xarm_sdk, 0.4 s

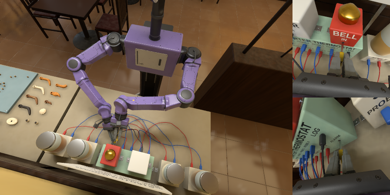R 602 -131 56, 71 44 -54, -1 -77 -64, 12. L 603 -87 182, 71 0 -71, 0 -100 0, 12. Base. Camera 745 72 993, -47 -6 -88, -21 98 5
right.set_servo_cartesian([602.2, -131.0, 55.8, -130.2, -33.0, -33.3])
right.set_gripper_position(108)
left.set_servo_cartesian([602.8, -86.8, 182.2, -179.6, -45.1, -0.5])
left.set_gripper_position(108)
base.move(0.0, 0.0, 0.0)

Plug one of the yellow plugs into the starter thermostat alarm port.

right.set_servo_cartesian([610.1, -130.4, 56.6, -130.2, -33.0, -33.3])
right.set_gripper_position(0)
left.set_servo_cartesian([611.3, -87.0, 182.7, -179.7, -45.2, -0.4])
left.set_gripper_position(0)
